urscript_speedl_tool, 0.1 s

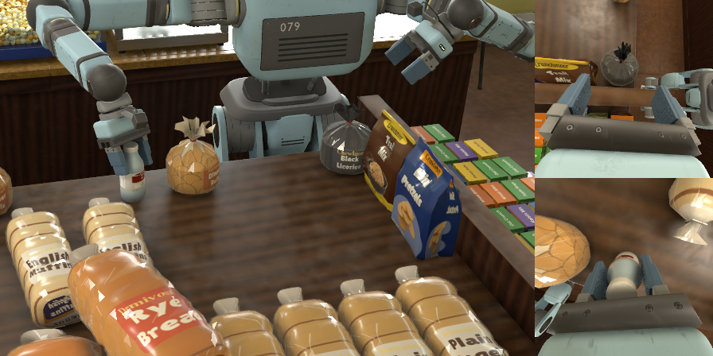R -239 860 1471, 30 91 -28, -68 0 -74, 50. L 322 708 1677, -72 67 -16, -22 0 98, 94. Camera 941, 2 51 86, 100 -4 0

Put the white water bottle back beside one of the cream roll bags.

speedl(in_tool([0.001, 0.007, 0.010, 0.00, 0.00, 0.00]), a=5) # right
rq_move(25) # right
speedl(in_tool([0.000, 0.000, 0.000, 0.00, 0.00, 0.00]), a=5) # left
rq_move(1) # left
